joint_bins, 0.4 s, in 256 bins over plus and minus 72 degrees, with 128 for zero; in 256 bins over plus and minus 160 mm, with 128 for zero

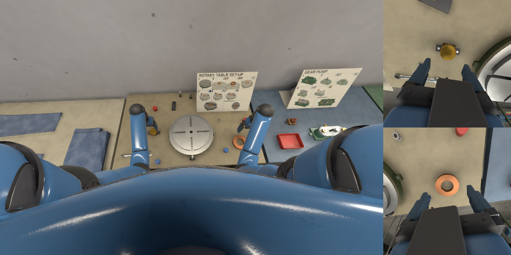R joints 26 3 107 0 -110 -26, 409 -374 147, 0 0 -100, 0 -100 0, 94. L joints 7 6 96 0 -102 -7, 469 264 106, 0 0 -100, 0 -100 0, 79. Torso joints 845. Base. Camera 91 -3 899, 42 -2 -91, -5 -100 0

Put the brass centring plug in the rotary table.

128 128 128 128 128 128 255 128 128 122 128 134 128 199 128 128 128 128
